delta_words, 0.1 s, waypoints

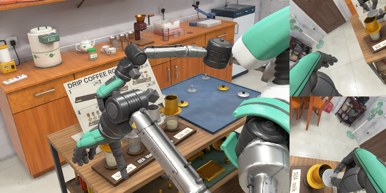R -149 474 860, 0 100 0, -99 0 -17, 0, tips 15 36 125, 16 58 126, 6 44 67, -10 41 60, -21 41 54. L -125 442 557, 0 100 0, 80 0 -61, 96, tips 15 12 123, 21 -106 124, 4 -106 125, -13 -107 122, -28 -104 102. Base. Camera 685, -3 43 90, 100 7 0

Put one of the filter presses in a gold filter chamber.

R left 11 up 2 near 16 ccw 1 close 1t501507498i501493498m500500500r500499500l500500500 L up 1 ccw 1 B500500500
